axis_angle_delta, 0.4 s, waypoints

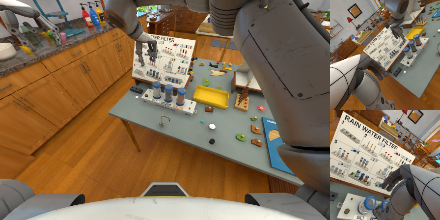R 697 94 316, 0 2 -100, 77 -63 -2, 54, tips 13 15 134, 26 85 136, 7 86 135, -11 43 71. L 586 451 432, 0 0 -100, -71 70 0, 62, tips 12 -12 134, 26 -90 135, 6 -90 135, -11 -43 71. Base. Head 0 50. Camera 133 4 593, 64 0 -77, 0 -100 0

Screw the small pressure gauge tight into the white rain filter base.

right position: -4.1 -7.2 9.5; rotation: 0.01 0.03 -1.00 25.2; gripper: 5.4; thumb: 0.0 0.0 0.0; index: 0.0 0.0 0.0; middle: 0.0 0.0 0.0; ring: 0.0 0.0 0.0
left position: 0.0 0.0 0.0; rotation: 0.97 -0.24 0.09 0.1; gripper: 6.2; thumb: 0.0 0.0 0.0; index: 0.0 0.0 0.0; middle: 0.0 0.0 0.0; ring: 0.0 0.0 0.0
base: 0.0 0.0 0.0
